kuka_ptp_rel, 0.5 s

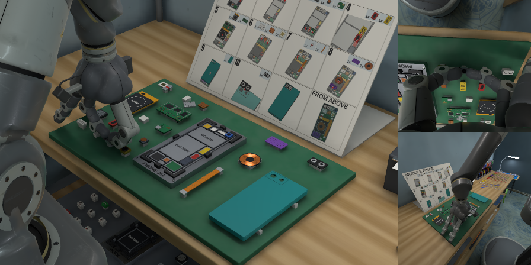R joints -22 37 27 114 -38 42 -39, 411 346 26, 0 0 -100, -9 100 0, 7, tips 0 -17 158, 30 122 160, 0 13 160, -30 122 160. Torso joints 776. Base. Camera -72 -533 692, 52 65 -55, 77 -63 -2

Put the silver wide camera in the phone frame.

PTP_REL {A1 0.80, A2 -1.10, A3 0.71, A4 -0.02, A5 0.48, A6 1.27, A7 -1.26}
GRIP(3.7)
SET_index({index_x 0.0, index_y -4.7, index_z 3.7})
SET_ring({ring_x 0.0, ring_y -4.7, ring_z 3.7})
